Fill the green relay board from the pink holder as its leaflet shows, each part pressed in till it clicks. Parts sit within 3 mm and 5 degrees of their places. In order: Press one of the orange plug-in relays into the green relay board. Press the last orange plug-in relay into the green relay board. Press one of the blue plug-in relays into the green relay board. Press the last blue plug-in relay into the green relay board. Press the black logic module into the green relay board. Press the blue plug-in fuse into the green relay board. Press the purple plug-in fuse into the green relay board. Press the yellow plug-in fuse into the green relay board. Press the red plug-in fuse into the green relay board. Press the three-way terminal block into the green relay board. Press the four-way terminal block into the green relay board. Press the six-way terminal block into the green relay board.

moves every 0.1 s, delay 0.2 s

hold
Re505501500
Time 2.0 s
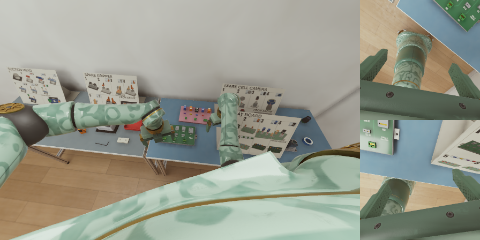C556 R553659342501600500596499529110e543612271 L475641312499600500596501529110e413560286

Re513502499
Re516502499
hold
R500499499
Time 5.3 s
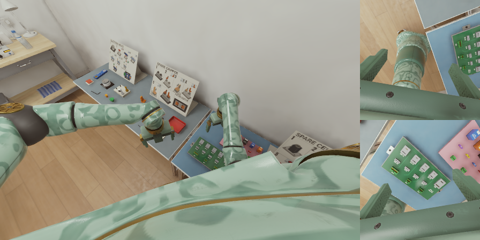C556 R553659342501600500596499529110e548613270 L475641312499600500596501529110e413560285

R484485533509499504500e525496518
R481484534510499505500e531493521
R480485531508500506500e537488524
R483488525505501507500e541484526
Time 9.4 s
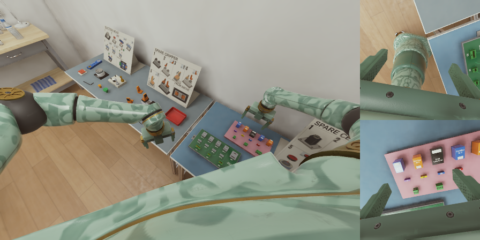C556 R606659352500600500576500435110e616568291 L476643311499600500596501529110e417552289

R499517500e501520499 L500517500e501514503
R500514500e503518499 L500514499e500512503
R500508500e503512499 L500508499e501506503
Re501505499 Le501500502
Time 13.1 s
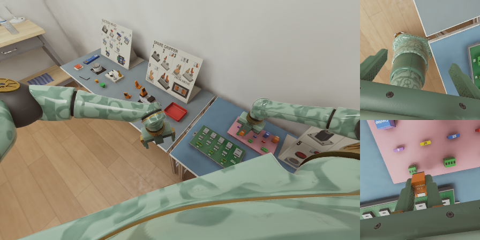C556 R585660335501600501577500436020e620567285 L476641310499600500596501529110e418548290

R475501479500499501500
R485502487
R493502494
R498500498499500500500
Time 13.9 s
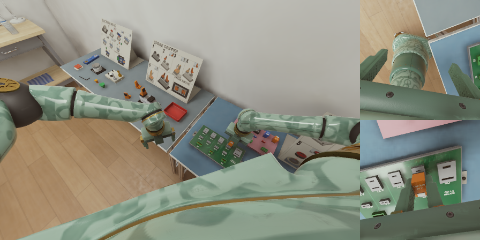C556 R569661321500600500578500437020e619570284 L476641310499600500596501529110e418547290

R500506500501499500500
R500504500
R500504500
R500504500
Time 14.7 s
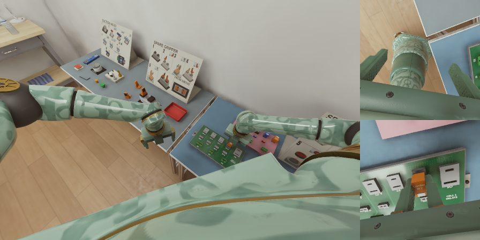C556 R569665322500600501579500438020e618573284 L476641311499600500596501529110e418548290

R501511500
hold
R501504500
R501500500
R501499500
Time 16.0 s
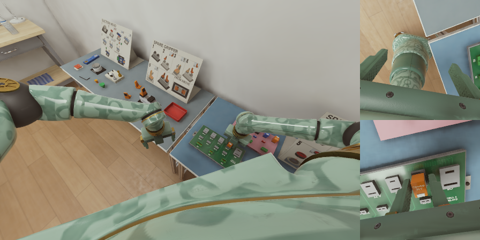C556 R569666322501600501579500438031e617573284 L476641310499600500596501529110e418547290

R502481500
R505472500
R515472501500501500504
R530480503499501500500
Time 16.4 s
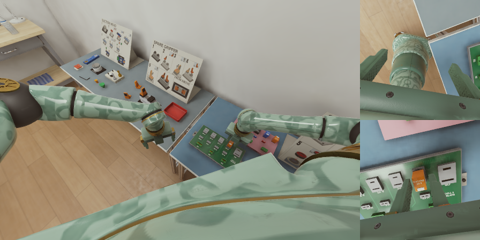C556 R570660322501600501579500438031e619571284 L476641310499600500596501529110e418547290

R542489505498501499500
R549496506
R552500506499501499500
R552500506499501498500
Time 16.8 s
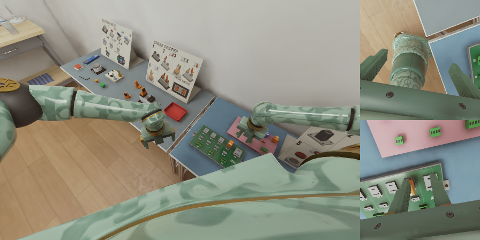C556 R581652323502600500578499437035e625558282 L476641310499600500596501529110e418548290

R552500507499501498500
R552502507498500498500
R553504507498500498500
R552507506499501498500
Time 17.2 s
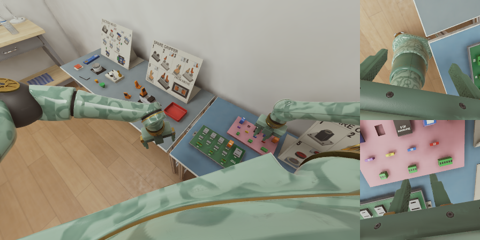C556 R607652327504600498577496436035e628549280 L476641310499600500596501529110e418548290

R548511505
R543515505499501498500
R532516504
R517514503
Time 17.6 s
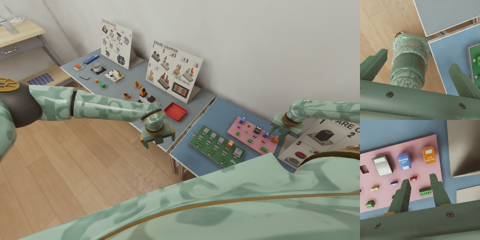C556 R628656329506600496576493436035e628550280 L476641310499600500596501529110e418548290

R506509501
R501504500
hold
hold
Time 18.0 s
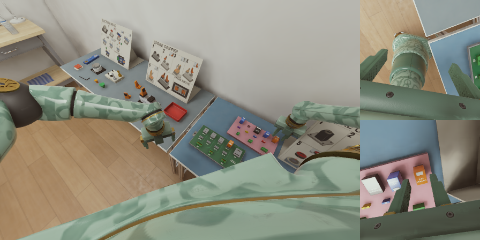C556 R635661330507600495576492435035e626557280 L476641310499600500596501529110e418547290

hold
R500499500
hold
R499498500
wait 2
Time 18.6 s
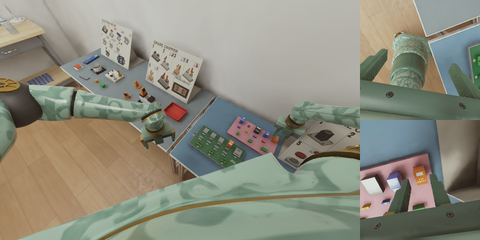C556 R636661330507600495576491435035e626557280 L476641310499600500596501529110e418547290

R500500500
hold
R500501500
R501507500500500499500
R501513500
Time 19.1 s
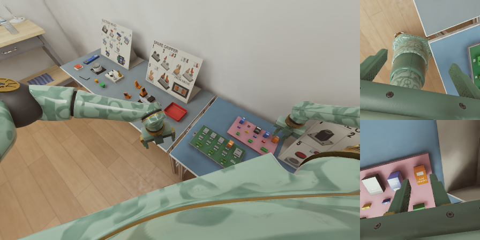C556 R635661330507600495576492435035e626557280 L476641310499600500596501529110e418547290

R502516500
R501515499
R500510499
R500505499501499500465
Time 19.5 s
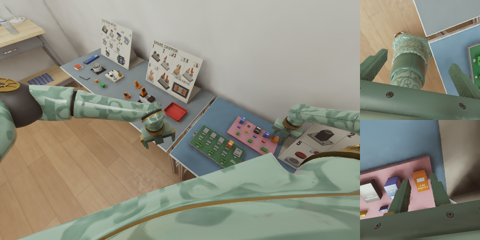C556 R636666330508600495576491435035e624562281 L476641310499600500596501529110e418547290

hold
hold
hold
R500499500
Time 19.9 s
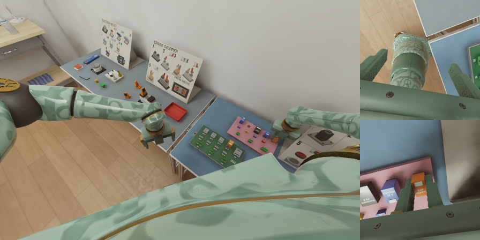C556 R636669330508600496576491436020e623564281 L476641310499600500596501529110e418548290

R500495500
R500490500
R499487500
R497485500499498500500
R488479501499492500500
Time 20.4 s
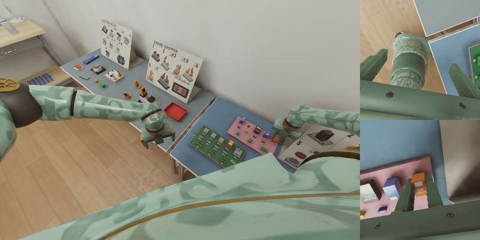C556 R636667330508600496576491436020e624562281 L476641310499600500596501529110e418548290

R478473503500484500500
R467479505500472499500
R458489506499462499500
R454496507499457500500
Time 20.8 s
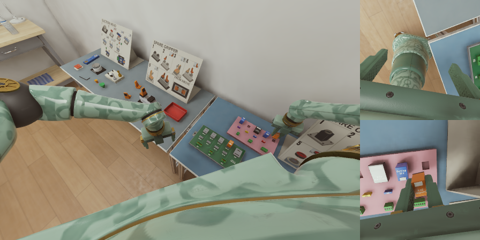C556 R629657331510599497587490451020e627554280 L476641310499600500596501529110e418548290

R454498508499456500500
R454499508499457500500
R454500507499457500500
R453500507499457500500
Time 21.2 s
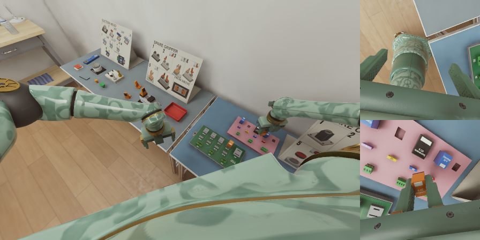C556 R610655335511599502599488513020e626555281 L476641310499600500596501529110e418548290

R453500507498457500500
R454500506498457500500
R454500506498457500500e485517513
R453500507498457500500
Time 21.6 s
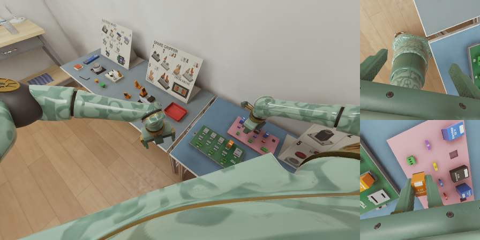C556 R589656338509599506570489571020e622563284 L476641310499600500596501529110e418547290

R453501507498457500500
R454502506498457500500
R454503506497457500500
R454504505497457500500
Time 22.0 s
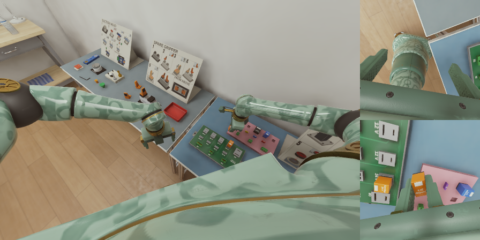C556 R572656341506600507520492598020e614571290 L476641310499600500596501529110e418548290

R455505505497457501500
R458507505497459501500
R462509505498463500500
R473509503498473500500
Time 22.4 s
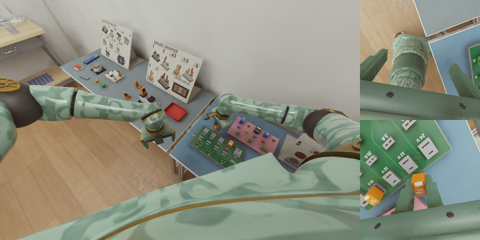C556 R552658343502600504457497590020e603579297 L476641310499600500596501529110e418548290

R484508501499483500500
R494504500500492501500
R499501500500497501500
hold
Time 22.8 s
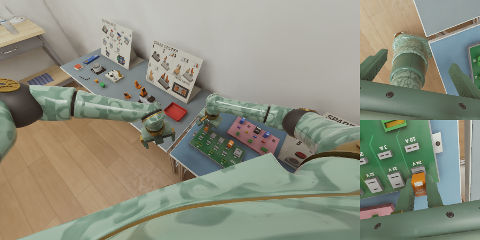C556 R539663345501600501422500563020e592584302 L476641310499600500596501529110e418548290

hold
R500501499
R500503498500501500500
R500505498
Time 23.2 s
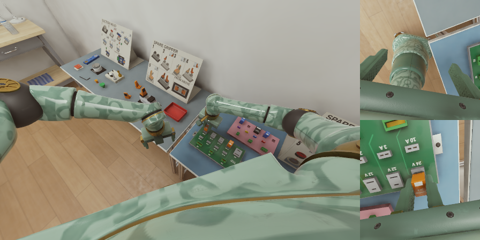C556 R539663345500600501422500562020e592584302 L476641310499600500596501529110e418548290

R500505499
R500506499
R500509499
R500512499
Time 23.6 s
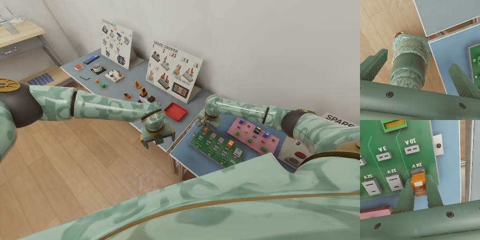C556 R539665345500600501422499563020e592585302 L476641311499600500596501529110e418548290

R500514499
hold
hold
R500504499
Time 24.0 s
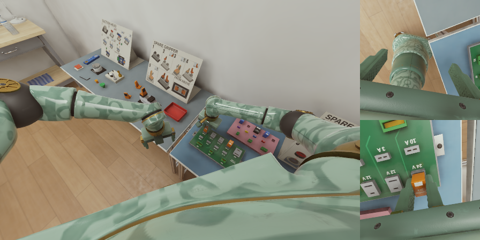C556 R539666345501600501422500563020e591586302 L476641311499600500596501529110e418548290

R500500499
R500499499
hold
hold
R500499499500500499511
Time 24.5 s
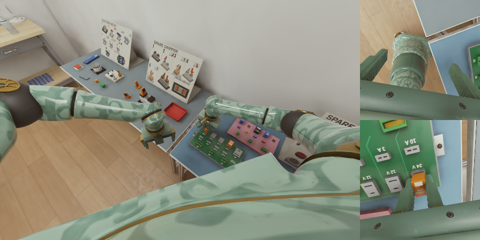C556 R539666344500600501422500563020e591586301 L476641310499600500596501529110e418548289

hold
hold
hold
R500496500
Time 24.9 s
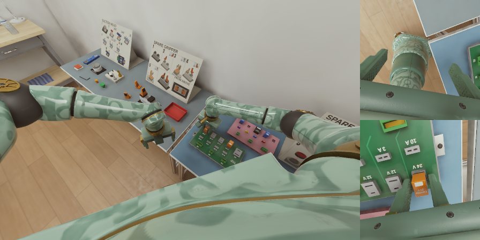C556 R539666344501600501422500563031e591586301 L476641310499600500596501529110e418548290

R500491500
R501481500500502500500
R502468500500505500500
R507463502500514500500
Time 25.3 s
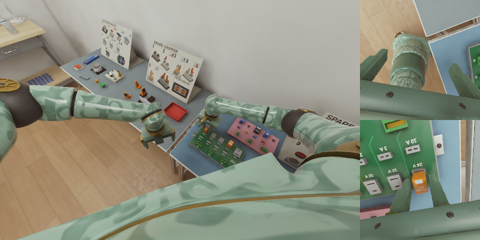C556 R539663344501600501422500563031e592585302 L476641310499600500596501529110e418548290

R516466505500528500500
R523476507500539499500
R529488509499543499500
R532496509499544500500
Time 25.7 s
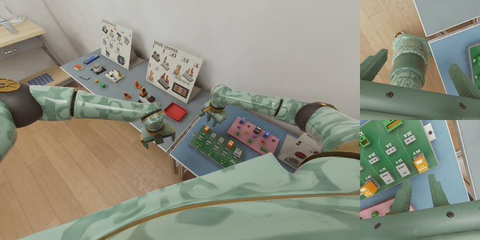C556 R544648346501600502445499583031e598578303 L476641310499600500596501529110e418548290

R533500509500544500500
R532500509501544499500
R532500509501544499500
R533500510500544500500
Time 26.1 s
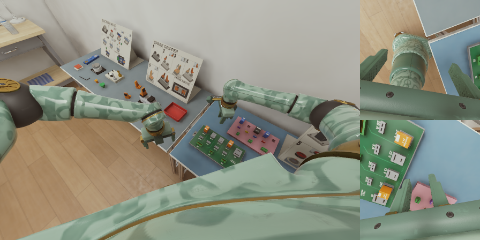C556 R556647349502600501500499600031e605573300 L476641310499600500596501529110e418548290

R532500510500543500500
R532501509501543500500
R532503509501544500500
R531505510501544500500
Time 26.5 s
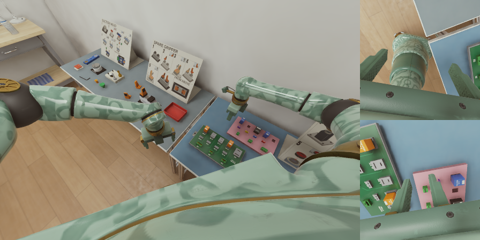C556 R572647354502600500568499573031e609570298 L476641310499600500596501529110e418548290

R531507509501543499500
R530510509501543500500
R529513509501544500500
R526516508501544500500
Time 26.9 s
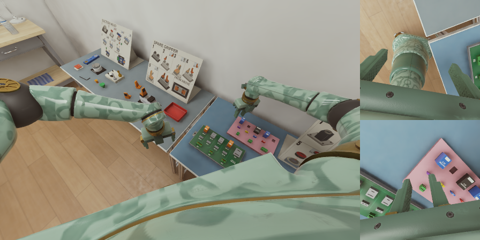C556 R586650358502600500599498516031e611569296 L476641310499600500596501529110e418548290

R523520507501543500500
R516521505501536500500
R509517503501526499500
R503511501501516499500
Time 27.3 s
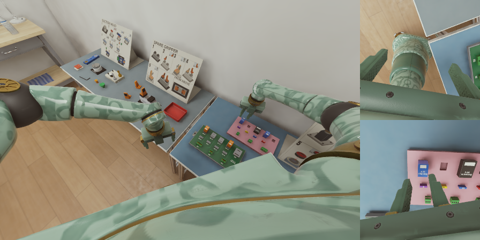C556 R597658362501600500588499452031e609572297 L476641310499600500596501529110e418548290

hold
R500501499501501500500
hold
hold
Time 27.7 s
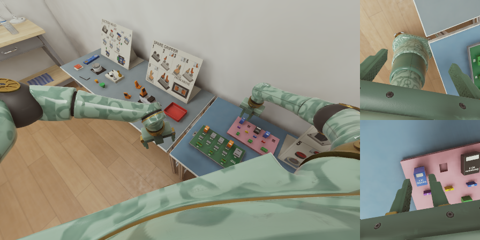C556 R598662362502600501576499435031e607574298 L476641310499600500596501529110e418548290

R499507499
R499514498500500500500
R500517498
R500515499
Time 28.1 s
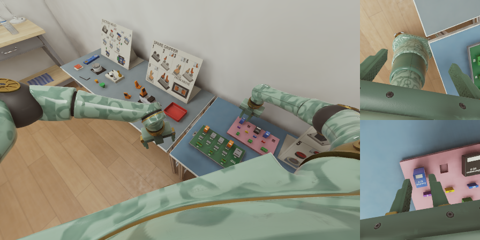C556 R598664362501600501576500435031e606575298 L476641310499600500596501529110e418548290

R500510500
R500505500500500500469
hold
hold
